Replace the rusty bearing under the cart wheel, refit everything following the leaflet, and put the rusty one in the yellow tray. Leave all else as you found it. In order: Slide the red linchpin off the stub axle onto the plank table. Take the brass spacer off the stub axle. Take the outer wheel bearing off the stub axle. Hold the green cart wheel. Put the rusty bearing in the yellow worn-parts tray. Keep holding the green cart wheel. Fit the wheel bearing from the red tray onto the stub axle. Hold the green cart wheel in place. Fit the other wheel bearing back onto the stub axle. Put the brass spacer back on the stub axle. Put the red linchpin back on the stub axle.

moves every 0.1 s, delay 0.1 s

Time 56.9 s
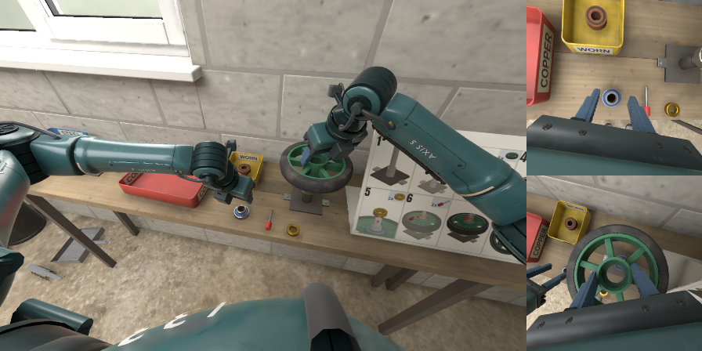C543 R535580355488591540596500529058e594560287 L484608347515591539593500463050e402548314 E514543

R504496512
hold
hold
hold
R500506499
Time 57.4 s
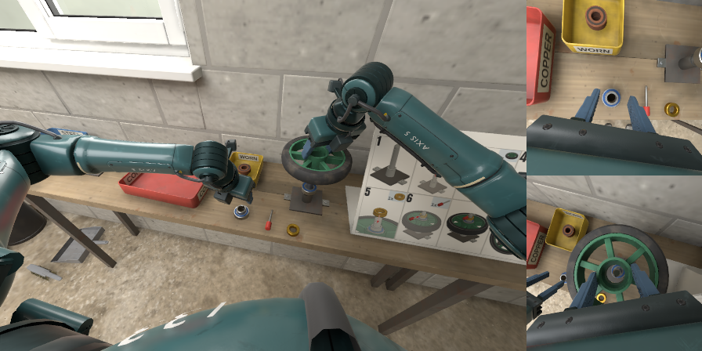C543 R536579360488591541596500529058e592558289 L484608348515591539593500463050e402548314 E514543

R500517499
R500527499
R500532500 L500501499
R500535499 L500509500
R500533499 L500518500
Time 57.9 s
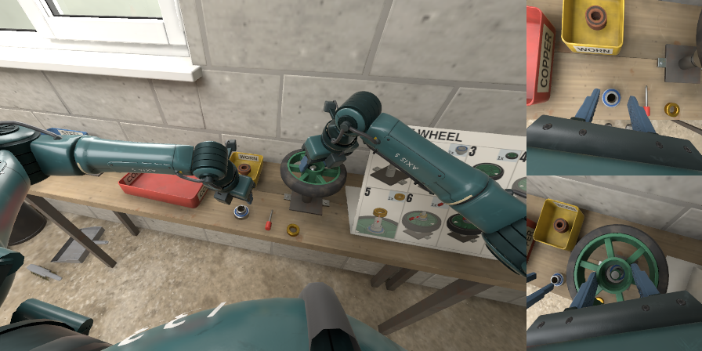C543 R536593360488591541596500529058e593564287 L484609347515591539593500463050e402548314 E514543

R500523499 L500521500
R500512499 L500519499
R500506499 L500516499
R500507499 L500512499
R500504499 L500506500
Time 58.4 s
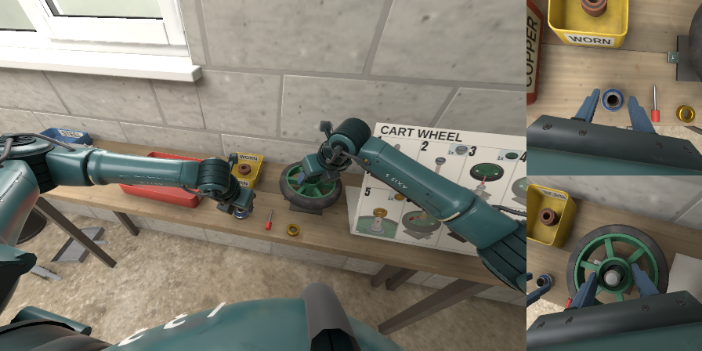C543 R536604360488591541596500529058e593570284 L484619348515591539593500463050e403553314 E514543

hold
hold
hold
R500502499499500500520 L500500500500500500460
L499500500500500500460
L500500500500500500460
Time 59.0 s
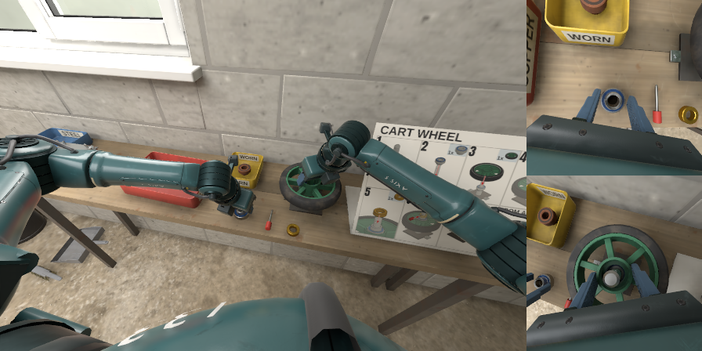C543 R536605360488591541596500529064e593570284 L484620348515591539593500463043e403553314 E514543

L500500500500500500462
hold
hold
R500494500 L500496500
R500484500 L500488500500501500500
R501472497500501500500 L500477500500502500500e496486500
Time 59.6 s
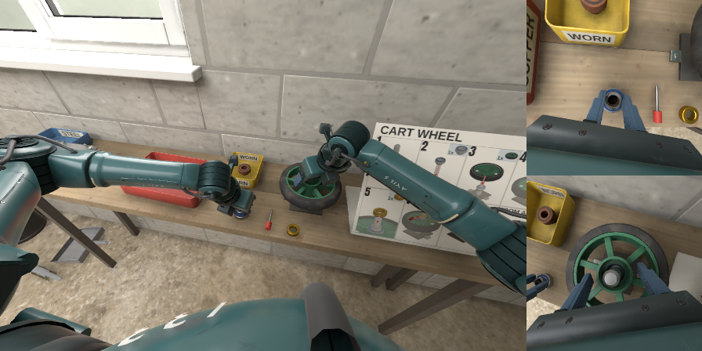C543 R536604360488591540596500529078e593570284 L484620348515591539593500463029e403553314 E514543

R503464491501502500500 L501467500500503500500e495482500
R503462482501504500500 L502459500500505500500e494480499
R499465471500505500500 L504452501500506500500e497479500
R494472464500505500500 L507452502500506500500e501480502
R491479459500505500500 L513458503500506500500e507482506
